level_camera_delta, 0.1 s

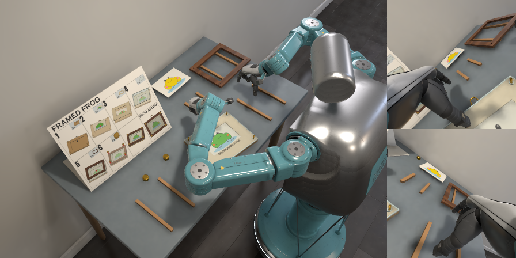R 223 1152 1091, -7 100 -5, -62 -1 78, 62, tips 15 -6 124, 15 99 125, 6 44 74. L 14 1151 924, 6 100 6, 63 1 -78, 62, tips 15 6 125, 15 -99 126, 6 -44 74. Base. Camera 1234, -1 80 60, 100 1 0

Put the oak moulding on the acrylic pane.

R500499498500500500499t500500500i500500500m500500500 L499500498500500500499t499500500i500500500m500500500 B511485500
